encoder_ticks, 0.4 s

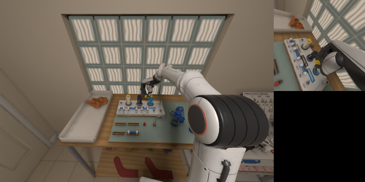R joints -12 15 90 12 53 -60, 665 217 199, -1 -1 -100, 72 69 -2, 18, tips 21 46 176, 34 86 178, 9 85 178, -14 61 80, -31 60 72. Torso joints 494. Base. Camera 28 174 697, 80 16 -58, 19 -98 0
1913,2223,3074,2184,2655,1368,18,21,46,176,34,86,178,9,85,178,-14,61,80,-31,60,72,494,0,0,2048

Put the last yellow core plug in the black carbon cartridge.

1830,2283,3011,2037,2567,1706,3,22,59,172,32,79,176,9,79,176,-14,61,79,-30,59,72,494,0,0,2048
